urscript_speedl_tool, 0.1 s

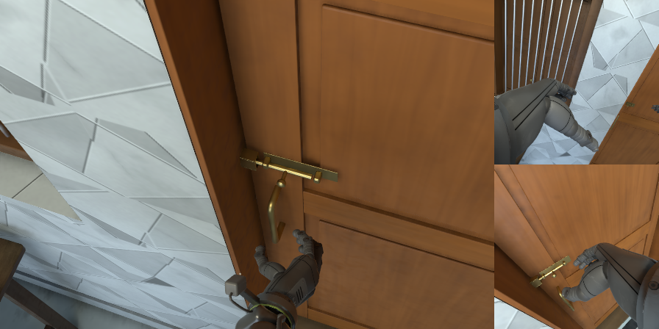R -37 920 341, -34 55 76, 93 6 36, 46, tips 13 13 105, 18 70 106, 3 73 105, -10 72 102, -23 75 91. L -636 839 186, 86 48 19, 12 17 -98, 81, tips 13 10 103, 18 -89 104, 3 -89 105, -11 -90 102, -24 -88 86. Camera 2376, -8 89 46, 100 9 0

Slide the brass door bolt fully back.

speedl(in_tool([-0.045, 0.074, 0.174, 0.02, 0.03, 0.58]), a=5) # right
rq_move(132) # right
set_thumb([0.000, 0.000, 0.000]) # right
set_index([0.000, 0.000, 0.000]) # right
set_middle([0.000, 0.000, 0.000]) # right
set_ring([0.000, 0.000, 0.000]) # right
set_little([0.000, 0.000, 0.000]) # right
speedl(in_tool([-0.002, 0.000, 0.003, 0.00, 0.00, 0.00]), a=5) # left
rq_move(0) # left
set_thumb([0.000, 0.000, 0.000]) # left
set_index([0.000, 0.000, 0.000]) # left
set_middle([0.000, 0.000, 0.000]) # left
set_ring([0.000, 0.000, 0.000]) # left
set_little([0.000, 0.000, 0.000]) # left
